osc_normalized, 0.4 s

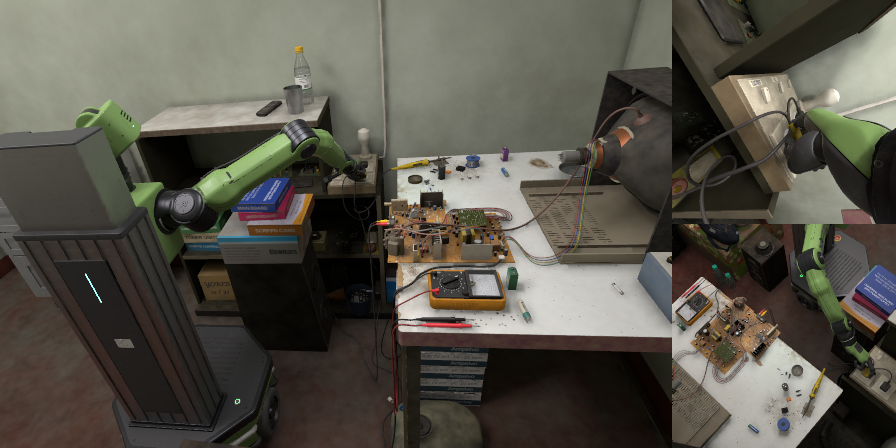R 606 -564 662, 22 -45 -87, 97 21 14, 29, tips 21 72 103, 22 121 117, -1 110 124, -10 40 66. Camera -804 -710 1380, 83 16 -53, 12 -99 -10

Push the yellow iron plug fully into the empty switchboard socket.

[0.048, -0.045, 0.060, 0.014, 0.026, 0.028, 0.72, 0.000, 0.000, 0.000, 0.000, 0.000, 0.000, 0.000, 0.000, 0.000, 0.000, 0.000, 0.000]
